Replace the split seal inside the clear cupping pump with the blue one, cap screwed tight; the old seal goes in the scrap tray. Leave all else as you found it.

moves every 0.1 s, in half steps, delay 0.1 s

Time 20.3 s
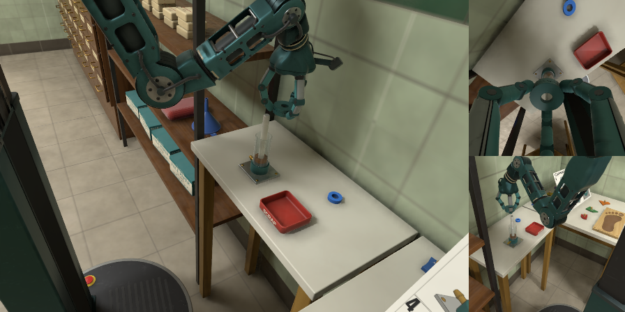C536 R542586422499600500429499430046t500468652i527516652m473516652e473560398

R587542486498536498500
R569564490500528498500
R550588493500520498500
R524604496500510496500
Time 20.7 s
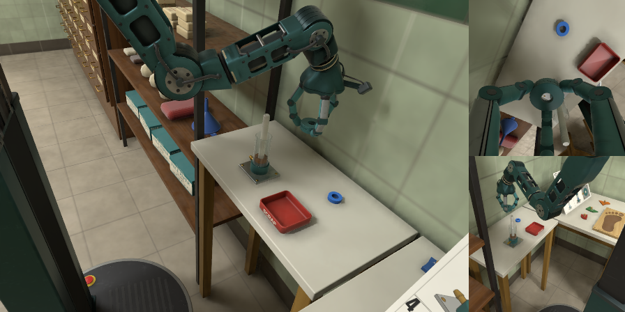C536 R557599420498600500415499447046t500468652i527516652m473516652e479556399

R508610499
R498608500
R496600500
R496580500
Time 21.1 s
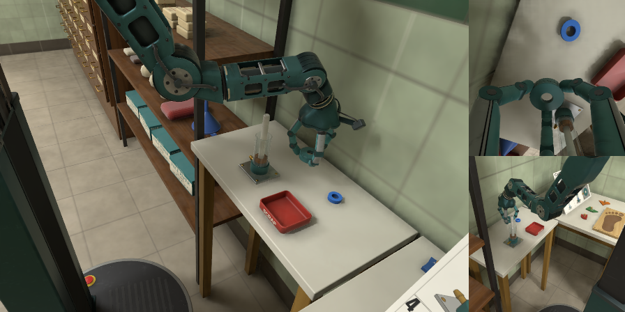C536 R558623420500600500415499448046t500468652i527516652m473516652e478557399

R498558500
R500542500
R500532500
R500518500500500500500
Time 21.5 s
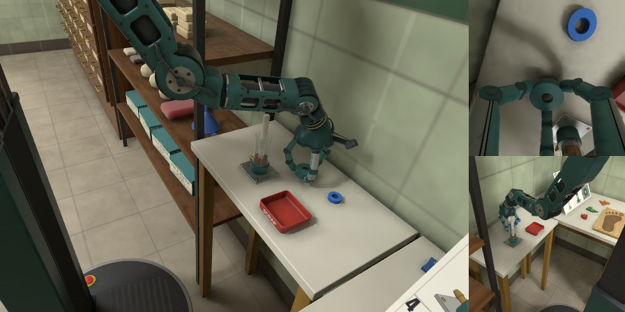C536 R558631420500600500415500448046t500468652i527516652m473516652e480556399

Rt500509497i488494495m512493495
R498502500t500503499i496498499m504498499
Rt500499500i501500500m499500500
Rt500499500m499501500
Rt500498500i501501500m498501500
Rt500498500i502501500m498501500
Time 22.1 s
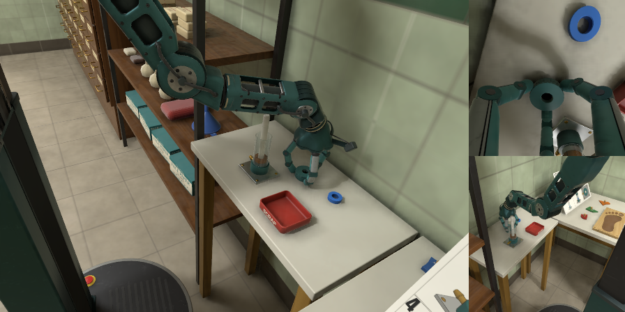C536 R558631420500600500415500448049t500467652i528516652m472516652e480556399

Rt500497500i503502500m497502500
Ri504502500
Rt500498500m497502501
Rm497502501
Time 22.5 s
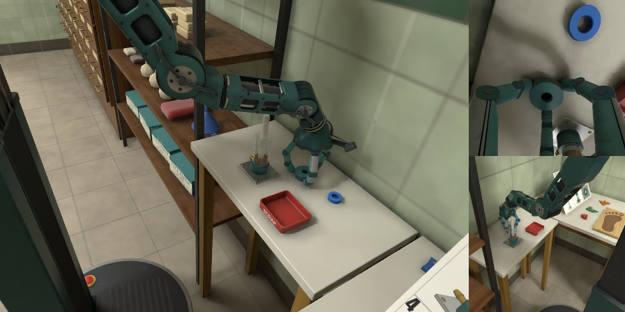C536 R558631420500600500415500448054t500464652i531518652m470517651e480556399

Rt500499500i502501501
Rt500501500
Rt500501500m497502501
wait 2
R500478500
R498452500t500501501i499500501m500500501
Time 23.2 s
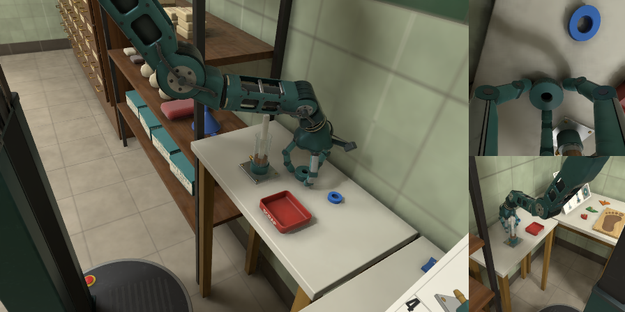C536 R558628420500600500415500448058t500464652i533519652m467519652e479556399

R496422502t500507501i493496500m507496500
R488404503t500511501i490494500m510494500
R482392503t500511500i489494500m511494500
R480390501t500505498i494497498m506497498
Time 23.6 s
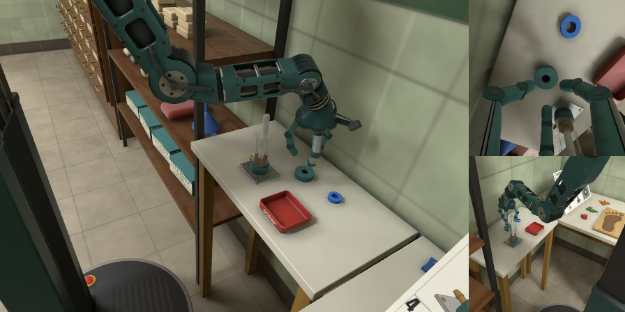C536 R555611420501600500415501448038t500474653i524514653m476514653e475559399

R476392504t500513495i483490493m517490493
R472396504t500501500i499499500m501499500
R450410507500496502500t500507498i492495497m508495497
R427432511500492502500t500495502i505503503m495503503
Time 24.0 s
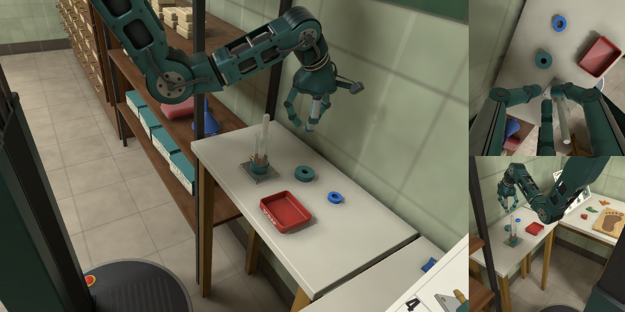C536 R548590421501600500415501447021t500480651i516509650m484509650e474559399

R405462512500488502500i504502502m496502502
R401488512500486502500t500495502
R423516511498488502500
R454538507498492502500
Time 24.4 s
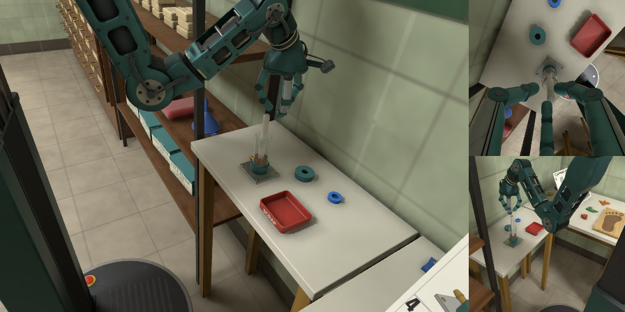C536 R529587423501600500420500440029t500477652i519511652m480511652e462564398

R482548503
R496546502
R500530500
hold
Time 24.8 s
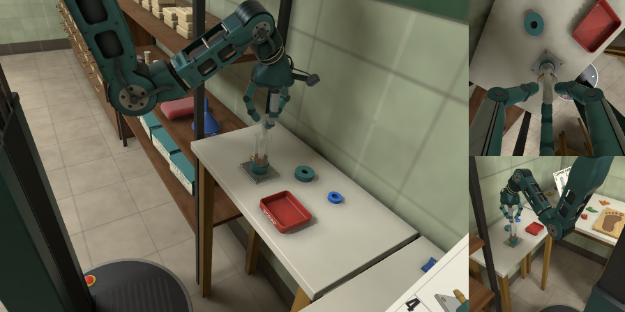C536 R528595423500600499421500439029t500477652i520511652m480511652e456566397

hold
hold
Rt500502500i498499500m502499500
Rt500508500i493496500m507496500
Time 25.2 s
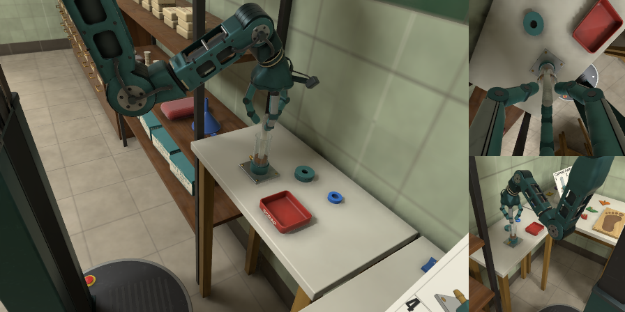C536 R527595423500600500421500439027t500478652i519511652m481511652e456566397

Rt500511500i490494500m510494500
Rt500501499i498499499m502499499
Rt500505498i493496497m507496497
Rt500508496i489494494m511494494
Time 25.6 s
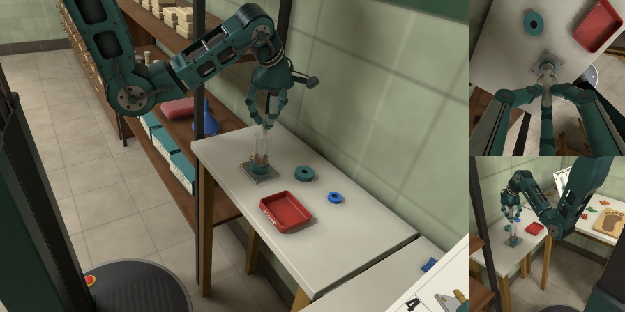C536 R527595423500600500421500439015t500483651i513508652m487508652e456566397

R500496500t500511496i487492493m513492493
R500476500
R502450500
R502426500
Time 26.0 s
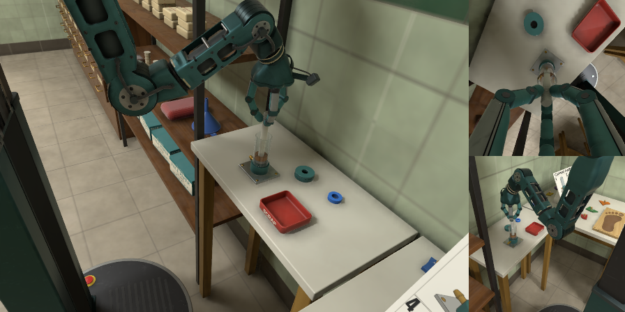C536 R528590423500600500421500439011t500486651i512507651m488507651e458565397

R500414500
R502410500
R512418499
R546450493500506502500
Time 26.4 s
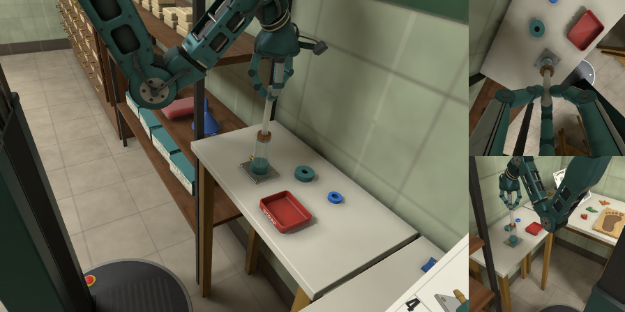C536 R528572423501600500421500439011t500486651i512507651m488507651e469561400

R581486489500510502500
R603510485500512500500
R605520483500510500500
R591538484500510498500
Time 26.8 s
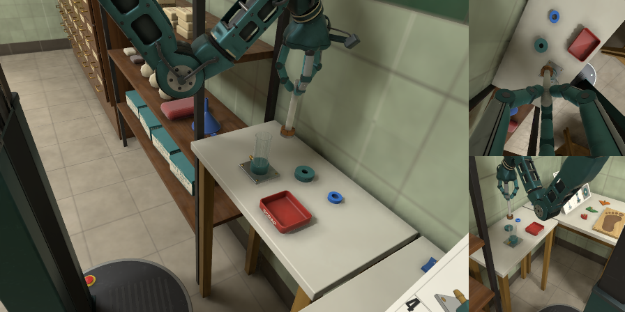C536 R550573420499600500416499446011t500486651i512507651m488507651e482555401

R571558489500508498500
R542576493
R518584497
R502576500
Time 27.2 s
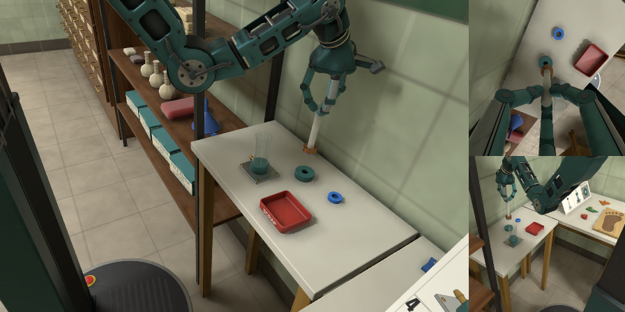C536 R558586419499600500414499448011t500486652i512507651m488507651e483554399

R500558500
R498532500
hold
hold
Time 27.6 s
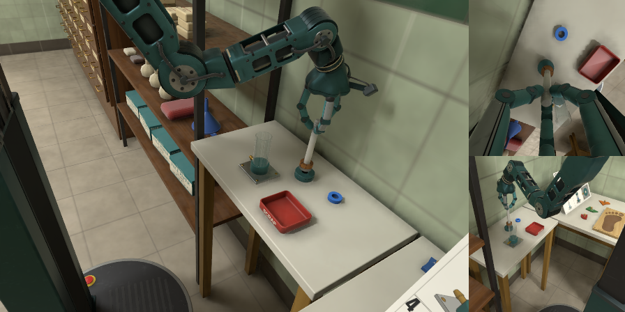C536 R558594419500600500414499448011t500486651i512507651m488507651e481556399

R500500500
hold
R500508500
R500514500
R500518500
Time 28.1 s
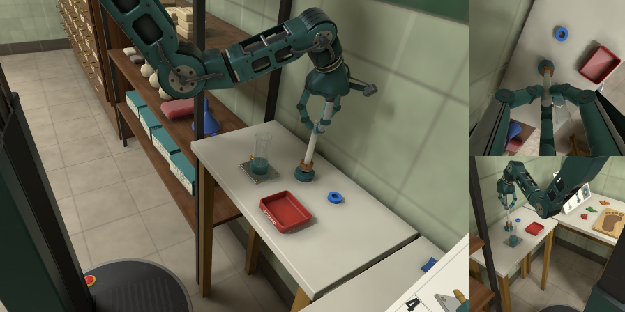C536 R558595419500600500415500448011t500486651i512507651m488507651e480556399

R502514500
R500510498
Rt500507497i491495496m508496496
Rt500502499i497498499m503499499
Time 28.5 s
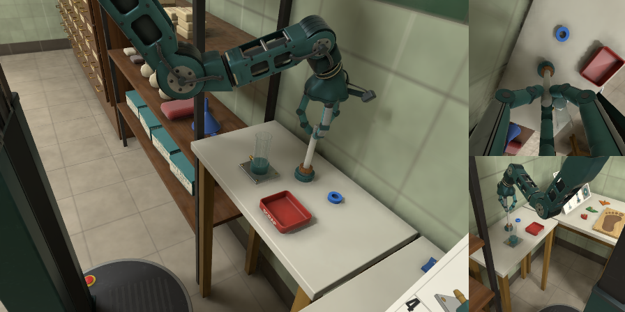C536 R558598419500600500415500448011t500486651i512507651m488507651e480556399

Rt500499500i501500500m499500500
Rt500499500i501501500m499501500
Rt500498500i502501500m498501500
Rt500498500i502501500m498501500
Rt500497500i503502500m497502500
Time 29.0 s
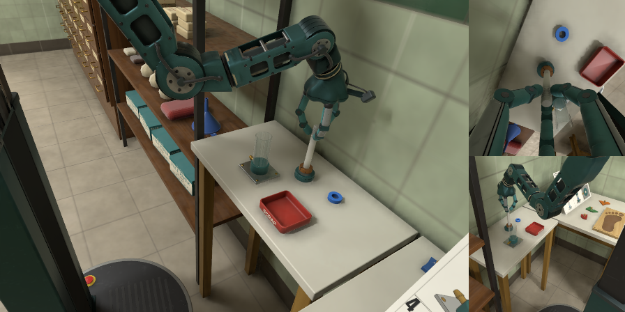C536 R558598419500600500415500448016t500483652i514508652m486508652e480556399

Ri502501500m498501500
hold
Rt500499500i501501500m499501500
Rt500499500i502501500m498501500
Rt500498501m498501501
Rm498501501
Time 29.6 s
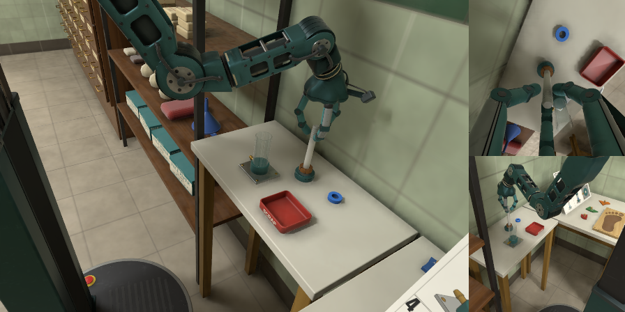C536 R558598419500600500415500448025t500479653i518510652m482510652e480556399

Ri501501501
hold
R500502500502502500500t500497500i503502501m497502500
R500510496514506499500t500492500i507504500m493504500
R499518490528508498500t500487500i512507500m488507500
R497524484534510498500t500488500
R497526484536512498500i507504500m493504500
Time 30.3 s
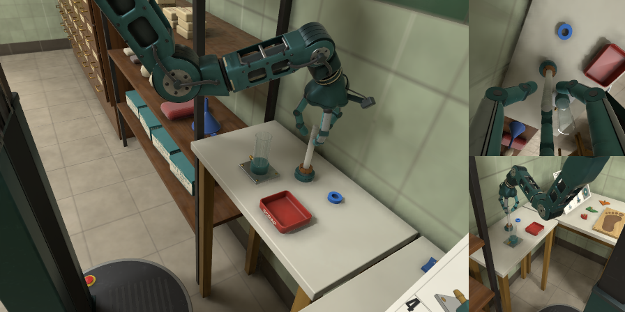C536 R558601418501599513412507452044t500469653i526515653m474515652e477558395

R497530486536514498500
R497538488532514498500
R497554492524516496500
R496572494516518497500
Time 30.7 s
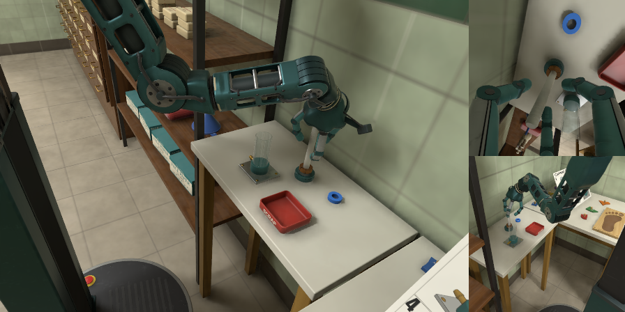C536 R557609416505593537408519466055t500464653i531518653m469518652e472561390

R496576498508516499500
R496574500502514500500
R500560500
R500546500498504498500
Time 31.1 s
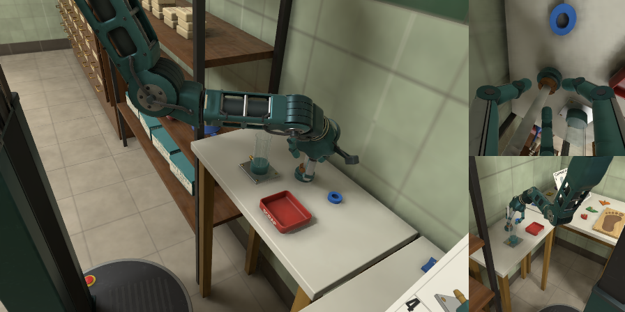C536 R557623416509591540405520475055t500464653i531518653m469518652e470561390

R502522500
R498508500500502500500
hold
hold
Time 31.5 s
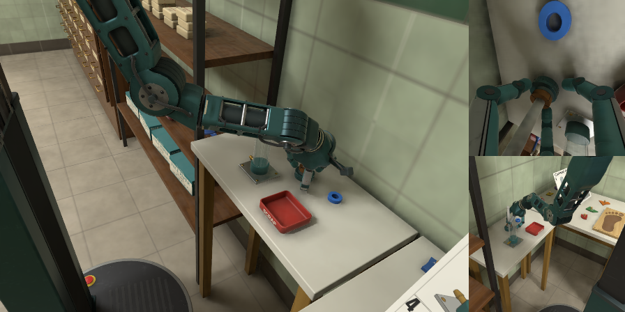C536 R557628416510591540405520477055t500464653i531518653m469518652e471561390

hold
R498500498t500504500i497498500m502499500
Rt500509500i492496500m507496500
Rt500502499i497498499m502499499
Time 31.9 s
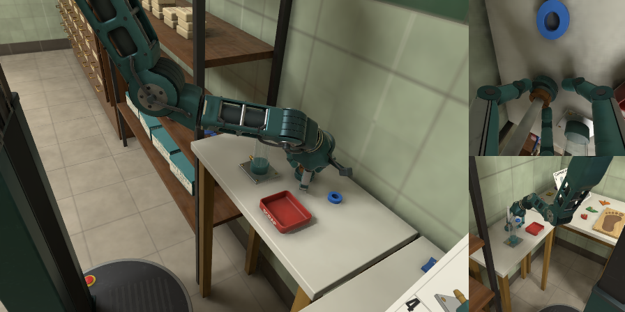C536 R557628415510591539405520477049t500468653i528516653m471517652e470561390

Rt500505498i493496498m507496498
Rt500504500i497498500m503498500
Rt500504501i497498501
Rt500498501i501500501m498501501
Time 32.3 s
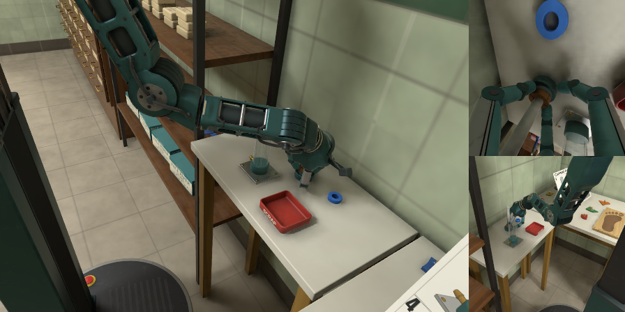C536 R557627415510591539405520477038t500472653i523513653m475514652e470561390

Rt500501499i497498499m503498499
R500496500500498500500t500502498i496498498m505497498
R500478500500494500500t500506498i494497498m507496498
R502456500500490500500t500505499m505497499
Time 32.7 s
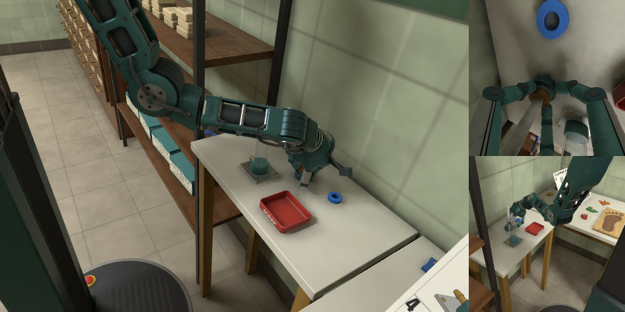C536 R557624415509591540406520474034t500472652i519511651m477513652e470561390

R502440500500488500500
R502432500500484500500
R504430500500484500500m505497498
R504430500500484500500
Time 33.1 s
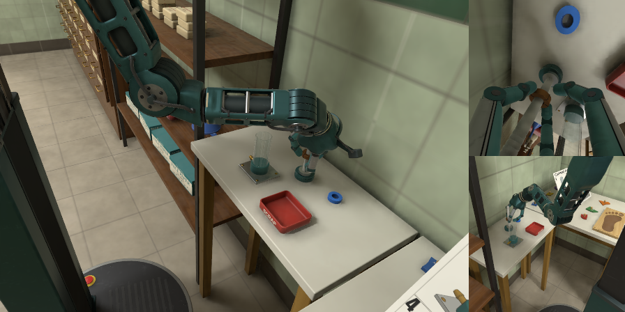C536 R557612415505591540409521465033t500473652i517510651m477513652e472561389

R502432500500484502500
R504430500500482502500
R504430500500482500500
R502430498500484500500
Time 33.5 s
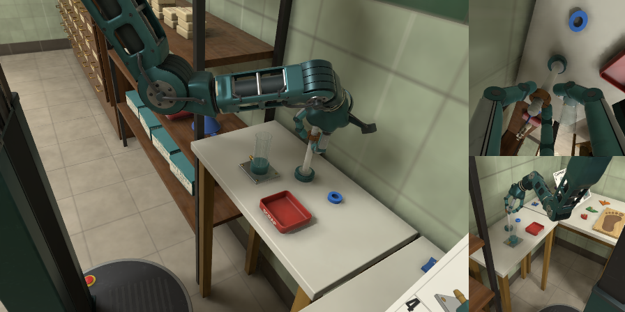C536 R558596415500592540414521453032t500473652i517510651m477513652e477558388

R495438490498486502500
R487448479492490501500
R469474454482498501500
R451498429472506502500
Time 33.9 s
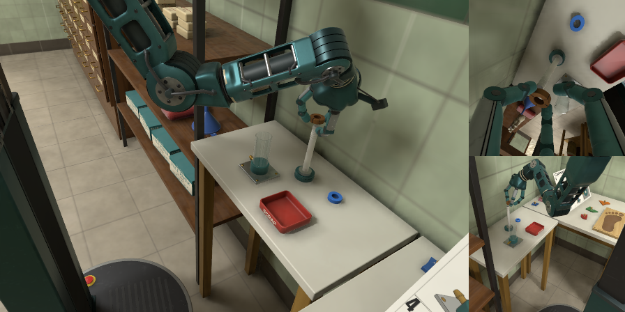C536 R555587410498594534417517448032t500473652i517510651m477513652e479557387

R443510418468510500500
R442514416468510500500
R445526417468510500500
R449542425470508502500
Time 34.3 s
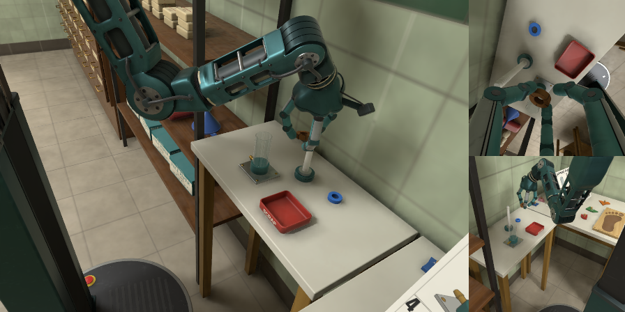C536 R543591392500599512413506451032t500473652i517510651m477513652e468562386

R462566444476506502500
R476586463484504501500
R487596481
R495594492
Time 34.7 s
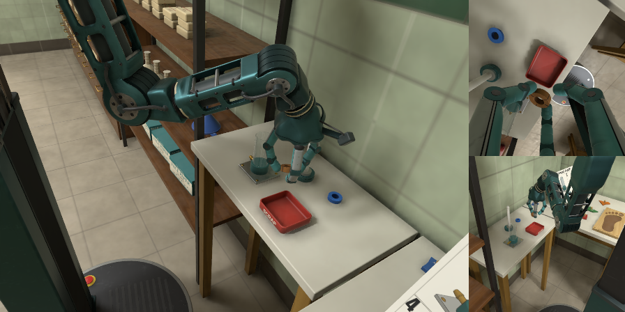C536 R537607383500600500411500454032t500473652i517510651m477513652e459565387

R500576500
R500554502
R500528502
hold
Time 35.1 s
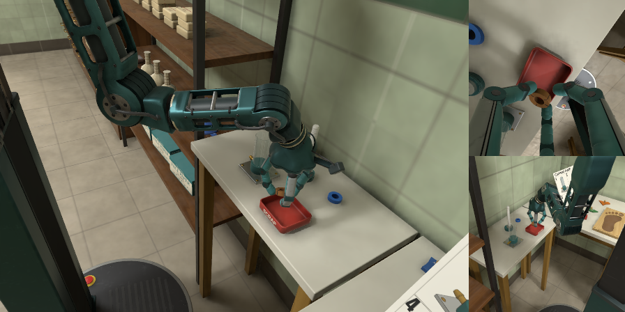C536 R537619383499600500411500454032t500473652i517510651m477513652e457566387

R500500500
hold
R502502500
R504514498
R508526495
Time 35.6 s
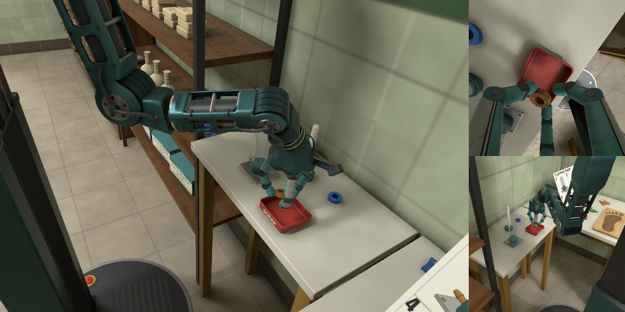C536 R537620383500600500411500454032t500473652i517510651m477513652e457566387

R506532496500502500500
R504532498
R500530500
R500526500
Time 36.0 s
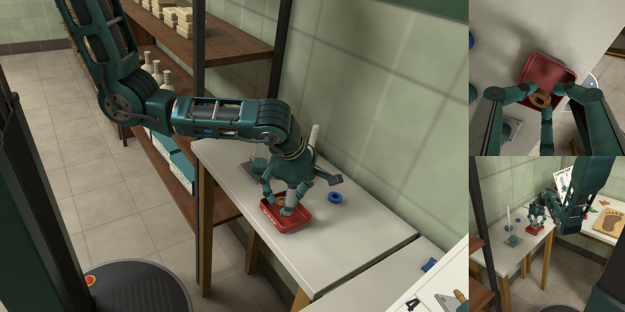C536 R538626382500600500411500454032t500473652i517510651m477513652e458565387

R500516500
R500506500t500503499m503498499
Rt500501500m501499500
Rt500499500m499500500
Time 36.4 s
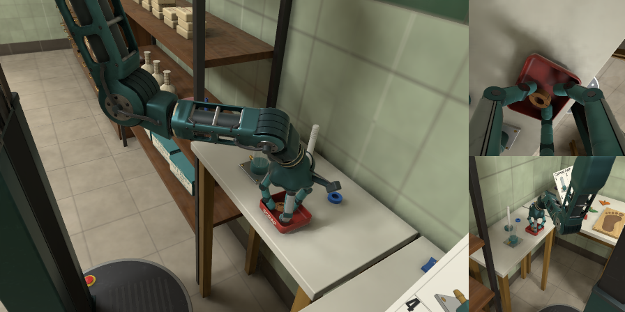C536 R538629382500600500411500454033t500473652i517510651m477513652e458565387

Rt500499500i501501500m499501500
Rt500498500i502501500m498501500
Rt500498500i503502500m498501500
Rt500498500
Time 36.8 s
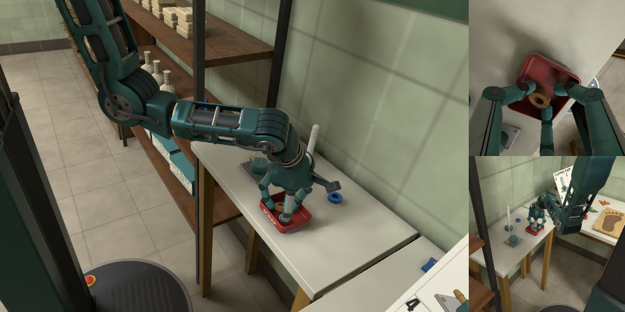C536 R538629382500600500411500454036t500471653i518511650m475515652e458565387

Rt500499500i505503501
Ri506503501
Ri505503502
Ri504502501
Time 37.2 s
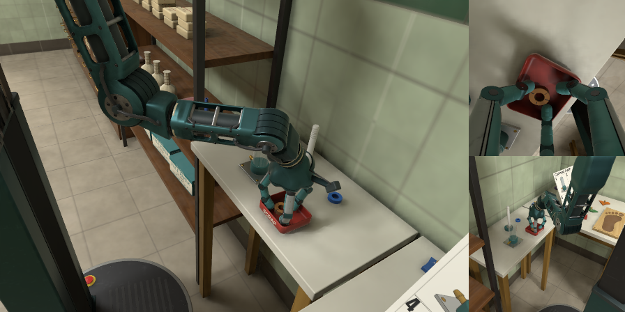C536 R538629382500600500411500454042t500469653i523514651m474515652e458565387

hold
hold
R500474500
R502446502t500503500i498499500m502499500
R505420510t500505500i496498500m504498500
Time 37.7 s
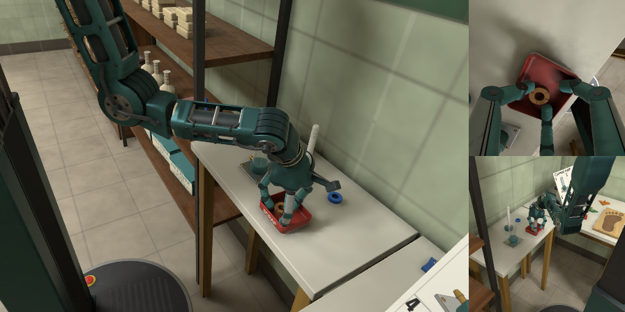C536 R538624382500600500411500454044t500470653i526515652m474515652e458565387

R509404517t500505500
R514394525t500505500i496498500m504498500
R518394531t500502499i498499499m503498499
R525400544t500509496i489494495m511493495
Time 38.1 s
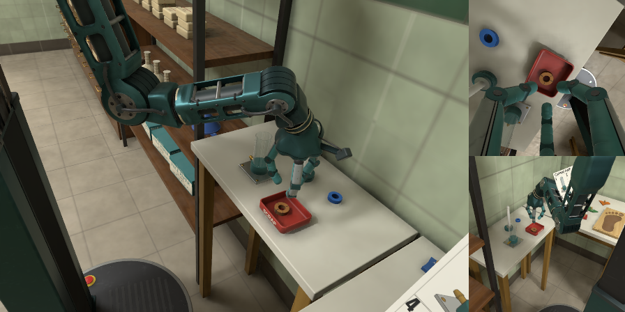C536 R540606386500600500411500454034t500476652i522513652m478513652e462564388

R532412558500498502500t500501500i499499500m501499500
R541436576500496500500t500506498i493496497m507496497
R546462589500494500500t500496502i504502503m496502503
R550486595500492500500m497502502
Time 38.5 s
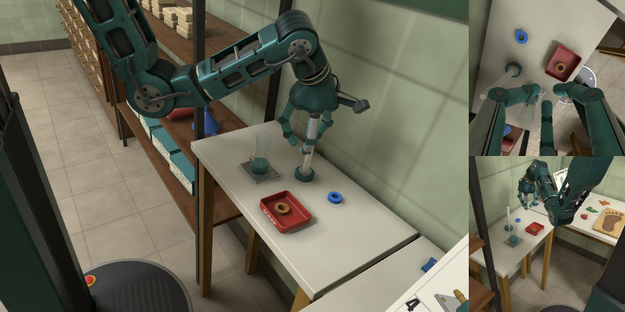C536 R548589402500600500412500452021t500481651i516509650m484509650e473560392

R550496593500494500500t500496502
R539502576500494500500
R527500552
R514500525
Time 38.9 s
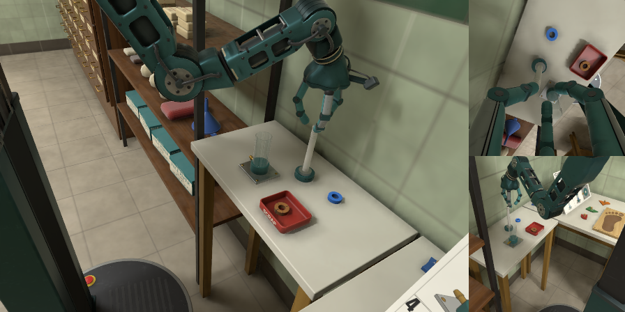C536 R557589418500600499414499449030t500476653i520512652m480511652e481555399

R505500508
hold
hold
R500520500
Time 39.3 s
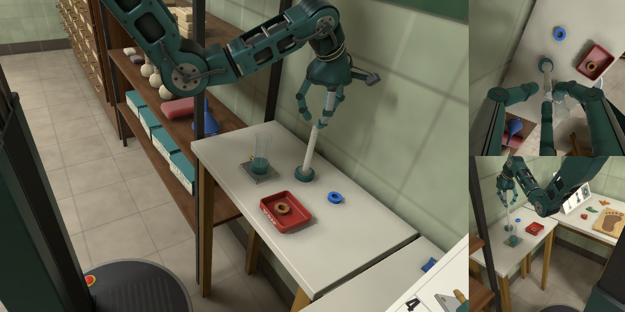C536 R557589419500600500414500449030t500477653i520512652m480511652e482555399

R500538500
R500546500
R500540500
R500524500
